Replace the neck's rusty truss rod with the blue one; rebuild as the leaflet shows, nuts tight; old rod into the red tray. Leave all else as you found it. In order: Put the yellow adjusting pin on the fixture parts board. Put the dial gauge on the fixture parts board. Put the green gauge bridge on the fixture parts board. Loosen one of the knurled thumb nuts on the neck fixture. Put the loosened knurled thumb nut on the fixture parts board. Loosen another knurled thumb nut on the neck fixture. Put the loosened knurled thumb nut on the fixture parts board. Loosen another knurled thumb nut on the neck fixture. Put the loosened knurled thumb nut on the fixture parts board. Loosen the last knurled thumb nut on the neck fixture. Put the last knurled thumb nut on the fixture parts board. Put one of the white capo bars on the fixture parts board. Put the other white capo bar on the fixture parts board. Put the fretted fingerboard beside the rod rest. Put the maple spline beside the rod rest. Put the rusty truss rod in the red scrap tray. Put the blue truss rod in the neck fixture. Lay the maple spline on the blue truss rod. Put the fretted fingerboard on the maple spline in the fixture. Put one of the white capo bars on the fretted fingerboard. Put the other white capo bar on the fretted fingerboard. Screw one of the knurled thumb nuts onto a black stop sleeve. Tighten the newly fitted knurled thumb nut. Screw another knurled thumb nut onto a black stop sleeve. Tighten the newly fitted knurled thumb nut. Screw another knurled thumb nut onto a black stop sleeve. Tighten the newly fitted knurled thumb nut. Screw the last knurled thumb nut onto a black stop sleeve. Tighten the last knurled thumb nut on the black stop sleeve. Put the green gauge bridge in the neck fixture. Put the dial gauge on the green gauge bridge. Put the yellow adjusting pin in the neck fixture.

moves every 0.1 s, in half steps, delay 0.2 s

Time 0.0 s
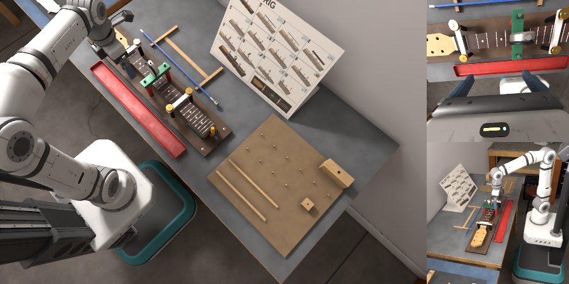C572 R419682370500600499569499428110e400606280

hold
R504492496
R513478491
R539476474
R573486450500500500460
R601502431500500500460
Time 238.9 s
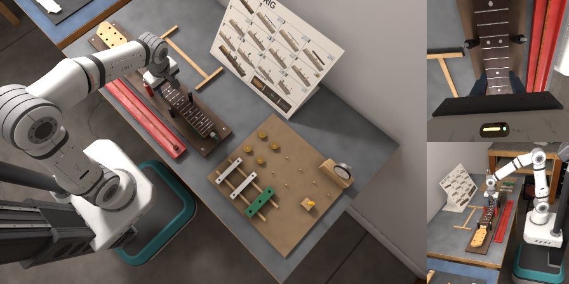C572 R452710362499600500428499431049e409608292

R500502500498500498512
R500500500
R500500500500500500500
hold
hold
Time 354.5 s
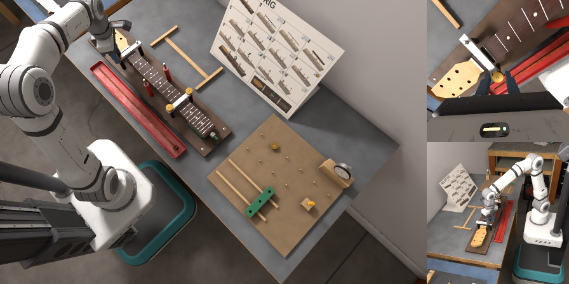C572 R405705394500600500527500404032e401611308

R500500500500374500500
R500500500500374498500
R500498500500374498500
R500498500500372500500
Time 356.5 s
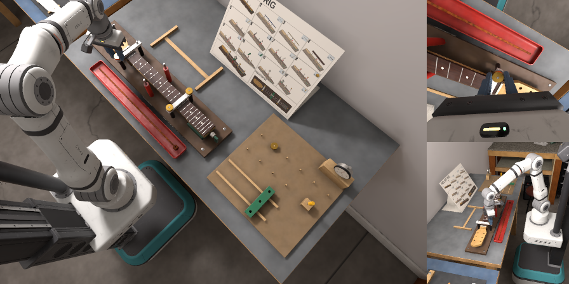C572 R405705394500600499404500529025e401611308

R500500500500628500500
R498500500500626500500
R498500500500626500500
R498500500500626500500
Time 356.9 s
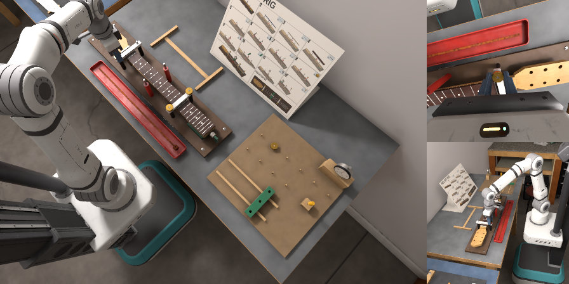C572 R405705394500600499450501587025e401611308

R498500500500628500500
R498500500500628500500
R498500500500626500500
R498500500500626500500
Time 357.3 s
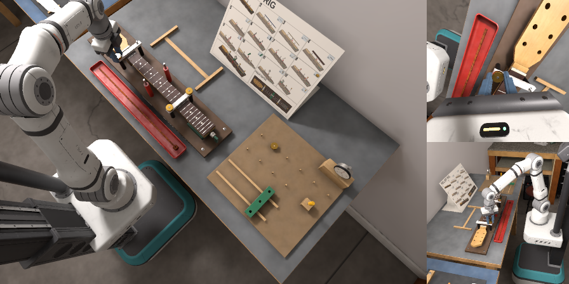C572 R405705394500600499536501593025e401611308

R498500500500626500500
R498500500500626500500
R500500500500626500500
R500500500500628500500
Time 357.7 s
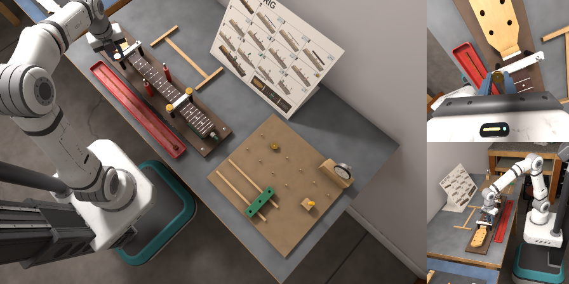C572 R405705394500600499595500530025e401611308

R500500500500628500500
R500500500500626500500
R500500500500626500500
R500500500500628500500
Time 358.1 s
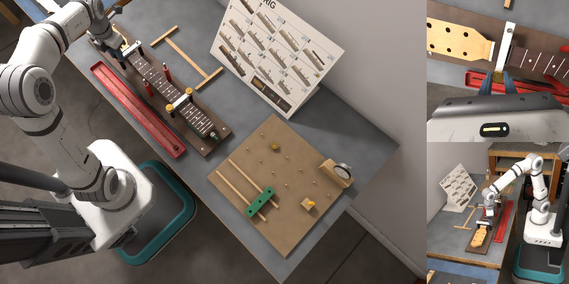C572 R405705394500600499583499444025e401611308

R500500500500628500500
R500500500500628500500
R500500500500628500500
R500500500500630500500
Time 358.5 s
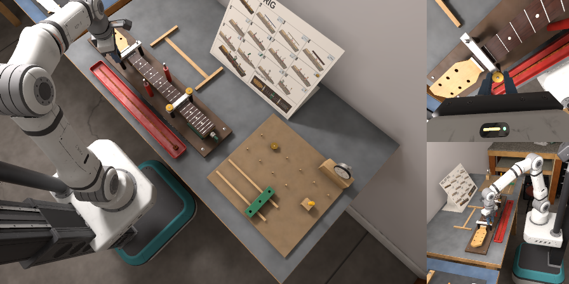C572 R405705394500600499508499400025e401611308

R500500500500630500500
R500500500500628500500
R500500500500622500500
R500500500500580500500
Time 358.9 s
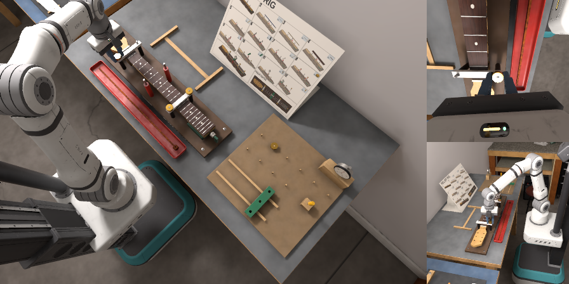C572 R405705394500600499428500431026e401611308

hold
R500500498500508500500
hold
hold
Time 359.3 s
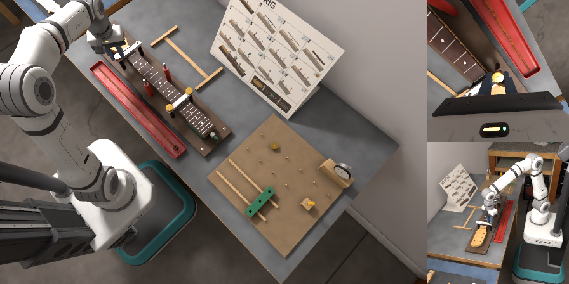C572 R405705394500600499402500481025e401611308

R500500498500502500511
R500498498
hold
hold
hold
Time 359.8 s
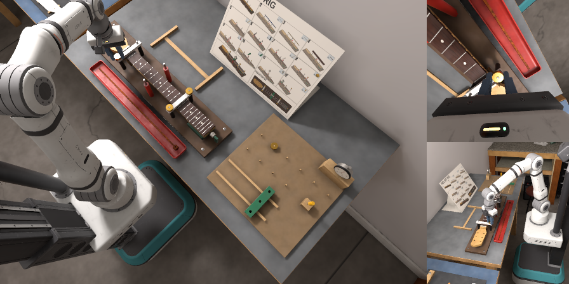C572 R405705394500600500402500481025e401611308

hold
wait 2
R504484500500498500500
R512468495500492500500
R540456476500478500500
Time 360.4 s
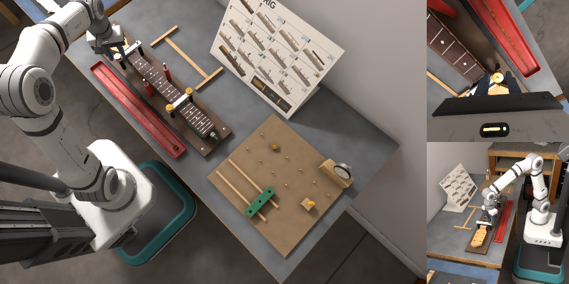C572 R405705394500600499402500482036e401611308

R570454458500460500504
R599460443500444500500
R612472434500436498500
R617482431500434498500
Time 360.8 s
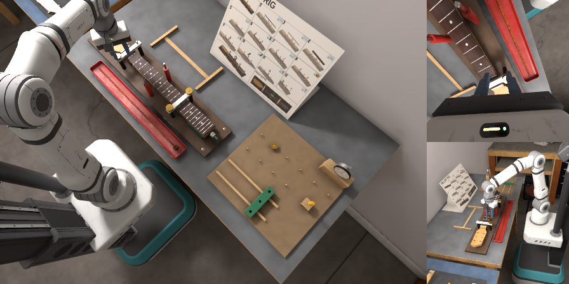C572 R415696388500600500407500462038e403609302

R619484429500432498500
R619492431498430500500
R619500429498430498500
R619512429498432498500
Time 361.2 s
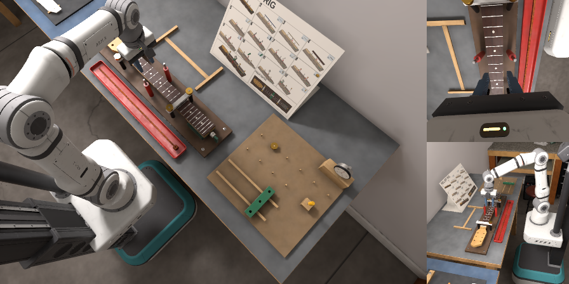C572 R439692374500600500435500424040e405607292

R619518429500432498500
R619524431500432498500
R619526431500432498500
R619526431498432498500
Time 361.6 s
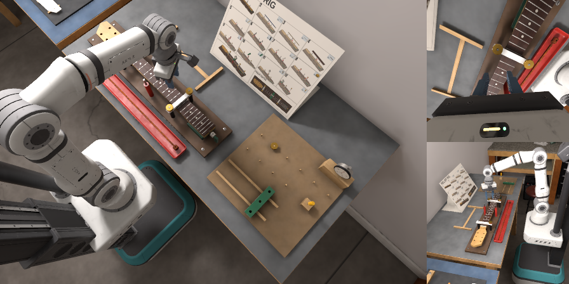C572 R463694360499600500478500402040e409607290

R621528431498432498500
R622528433500432498500
R619526431500432498500
R619526431498432498500
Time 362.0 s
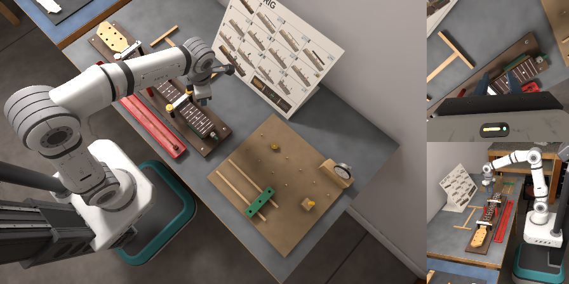C572 R487700346499600500526500403040e417609292

R619528431498432498500
R619528431500432498500
R619528431500432498500
R619528431500432498500
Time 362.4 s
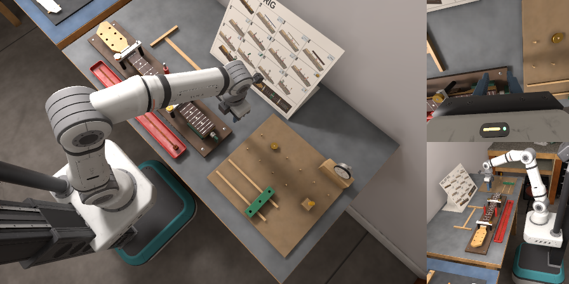C572 R512705332499600500568501426040e432613294

R619528431500434498500
R612532436500438498500
R597534443498444498500
R566536463498462498500
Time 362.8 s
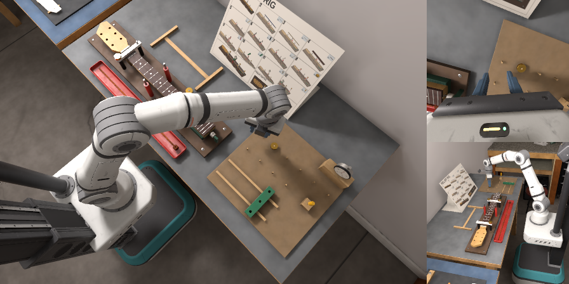C572 R535710318499600500594501465040e449621293

R536532482500480498500
R513520495
R504510500500498498500
R500502500
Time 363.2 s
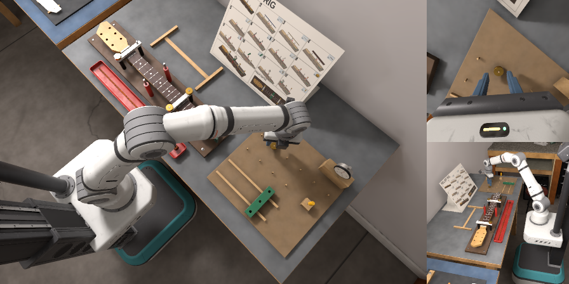C572 R547717312499600500599501488040e461628292

hold
R500500500
R500510500
R500518502
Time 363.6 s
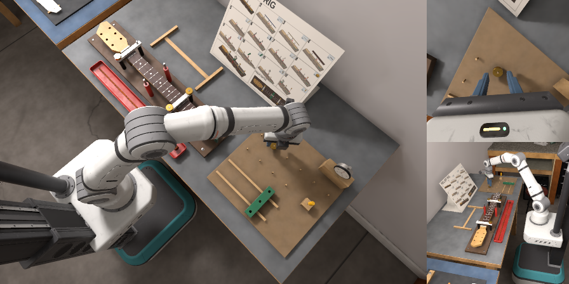C572 R547717312500600500599500489040e462629292

R500524502
R500522500
R498518500
R500510500
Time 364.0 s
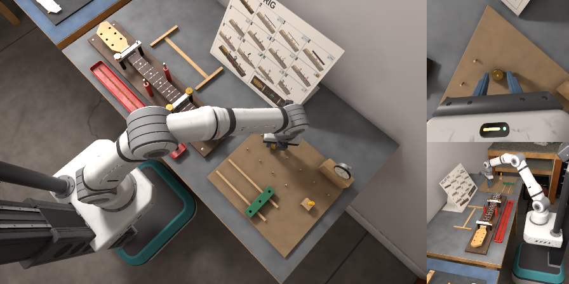C572 R547721312500600500599500489040e462629292

R500504500
hold
R498500500500500500460
R500500500
R500502500
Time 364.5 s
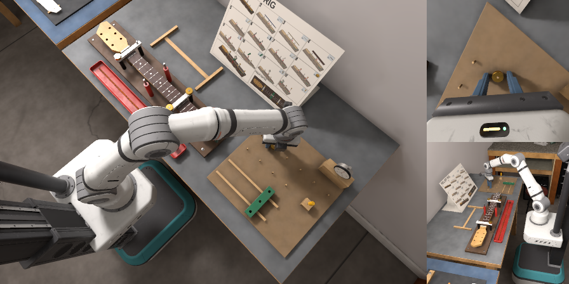C572 R547723312500600500599500489040e463630292

hold
hold
hold
hold
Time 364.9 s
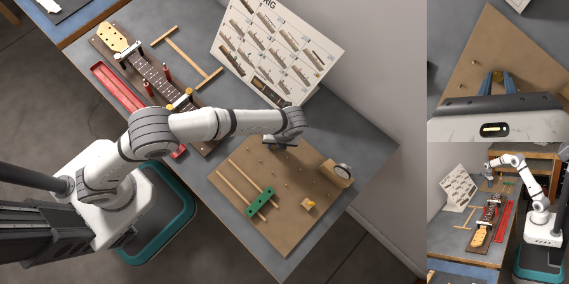C572 R547723312500600500599500489025e463630292

hold
R500488500
R498470500
R498444502500498500500
R491428507500494500500
R469426525500480500500
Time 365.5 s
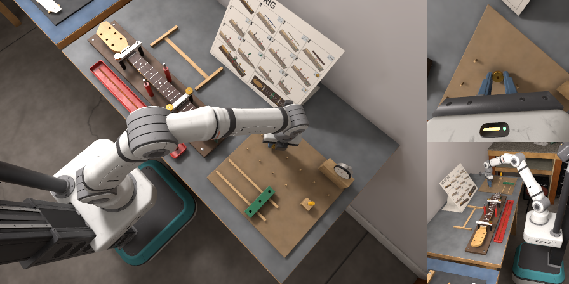C572 R547719312500600500599500489025e462629292

R440436545500462500500
R416454565500446500500
R404470577500438500500
R396482581500434502500
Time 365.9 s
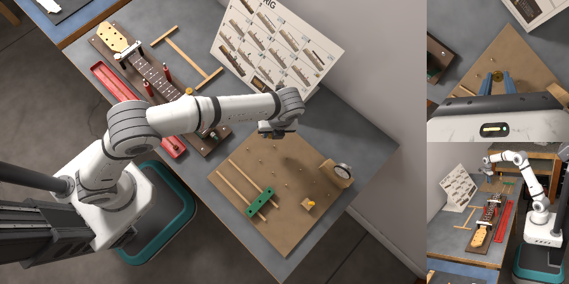C572 R539705318500600500600500508025e454624292

R394482582500432502500
R394480582500432502500
R396480583500432500500
R396482583500432500500
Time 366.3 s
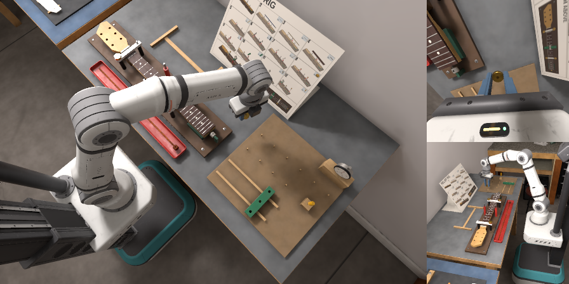C572 R518701335500600499585500552025e440616296

R396482583500432502500
R396480583500432502500
R396480583502432502500
R394480584502432502500
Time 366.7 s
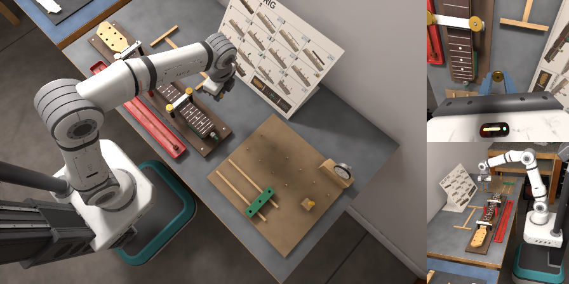C572 R496697352500600499551501586025e427612297

R394482582500432502500
R396482583500432502500
R396482583500432502500
R394484584500430502500
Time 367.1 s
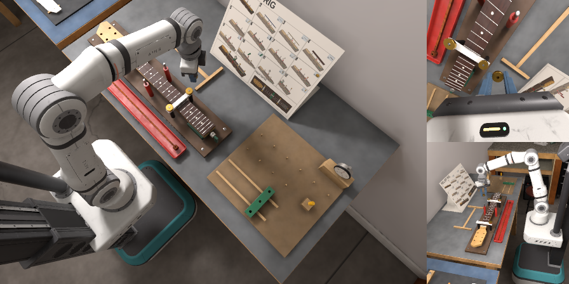C572 R475694368500600499505501600025e419610299

R394488584502430500500
R396496585502432500500
R396506585500432502500
R394514586500432502500
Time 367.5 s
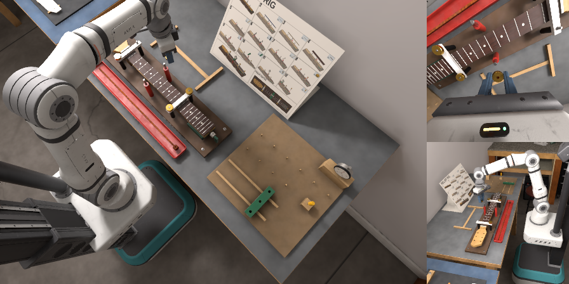C572 R453691385501600499457501590025e413610303

R396516583500432502500
R402518577502438502500
R415524569500446502500
R443530548500462502500
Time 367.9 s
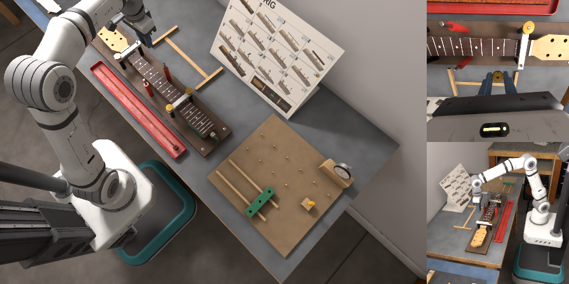C572 R432693402501600499420501560025e410613313

R471528527500480500500
R491518509502494500500
hold
hold
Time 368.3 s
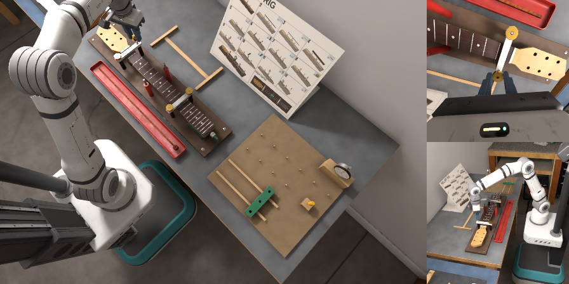C572 R422699410500600499408501540025e407616321

hold
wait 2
R500504500
R500508500
R500510500
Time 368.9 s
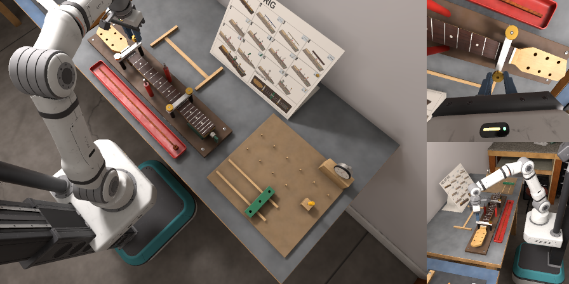C572 R422699410500600499408501540025e407617321

R500510500
R500510500
R500510500
R500512500
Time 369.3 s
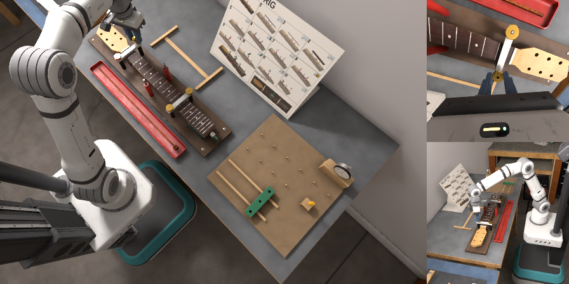C572 R422701410500600499408501540025e407617322

R500512500
hold
hold
R500502502500548500500
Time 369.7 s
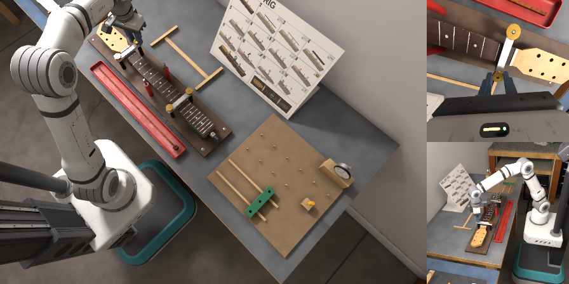C572 R422703410500600499408501540025e407617322

R500502502500598500500
R500502502500624500500
R500502500500628500500
R500502500500628500500
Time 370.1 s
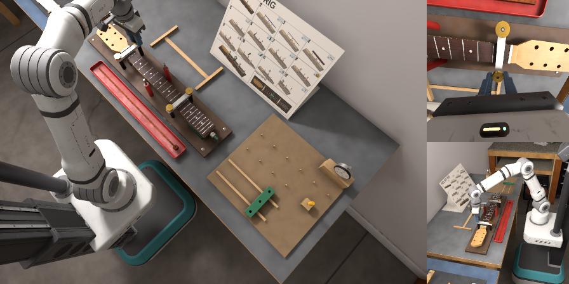C572 R422703410500600499426501567025e407617323

R500502500500628500500
R500502500500626500500
R500502500500626500500
R500502500500628500500
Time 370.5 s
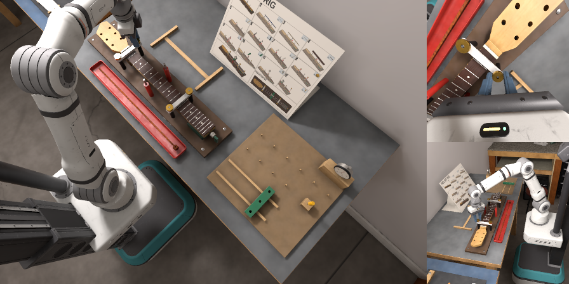C572 R422703410500600499506501600025e407617322

R500502500500628500500
R500502500500628500500
R500502500500628500500
R500502500500628500500
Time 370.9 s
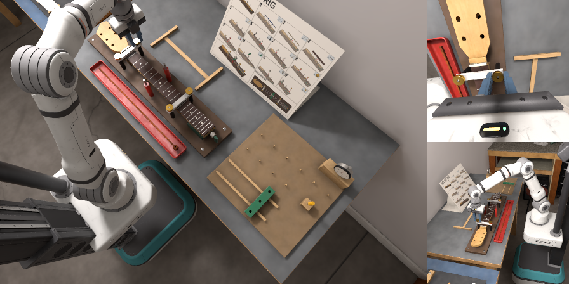C572 R422703410500600499581500558025e407617323

R500502500500626500500
R500502500500626500500
R500502500500628500500
R500502500500628500500
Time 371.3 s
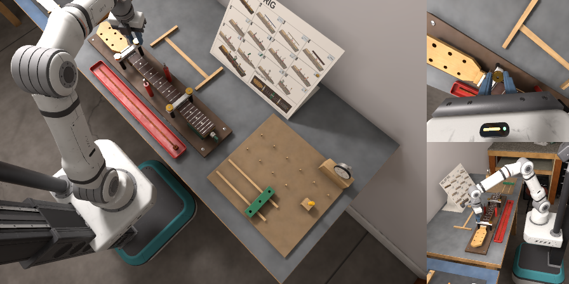C572 R422704410500600499596500473025e407617323

R500502500500628500500
R500502500500628500500
R500502500500626500500
R500502500500626500500
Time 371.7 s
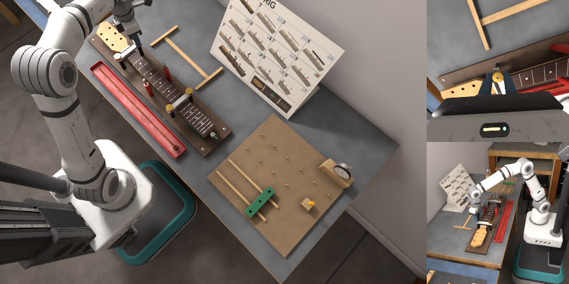C572 R422704410500600499539499408025e407617323

R500502500500628500500
R500502500500628500500
R500502500500628500500
R500502500500628500500
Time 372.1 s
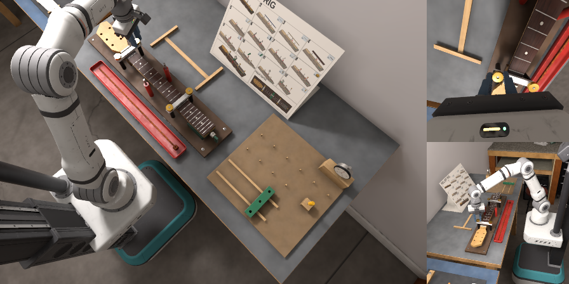C572 R422704410500600499453500412025e407617322

R500502500500620500510
R500502502500578500508
R500502502500526500500
R500500500500460500500
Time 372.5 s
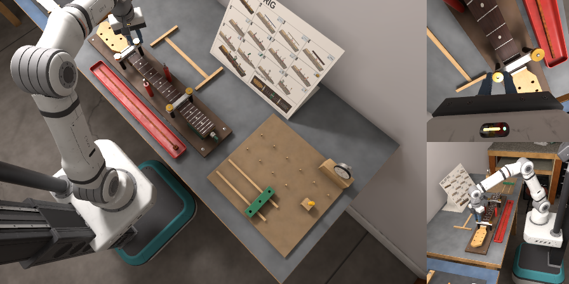C572 R422704410500600499402500480025e407617322

R500498498500406500500
R500500500500380500500
R500500500500374500500
R500500500500374500500
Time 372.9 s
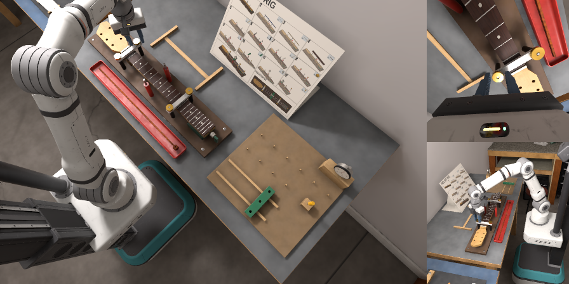C572 R422704410500600499407500463033e407617323

R500498500500374500500
R500500500500374500500
R500500500500372500500
R500500500500372500500
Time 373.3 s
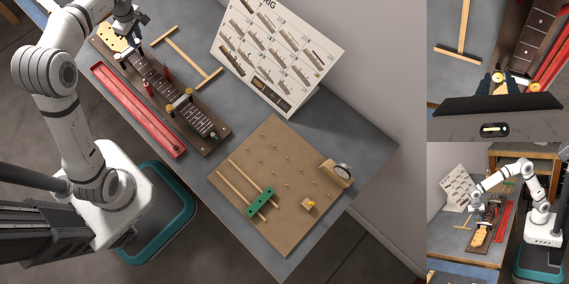C572 R422704410500600499471500404033e407617323

R500498500500374500500
R500500500500374500500
R500500500500374500500
R500500500500374500500
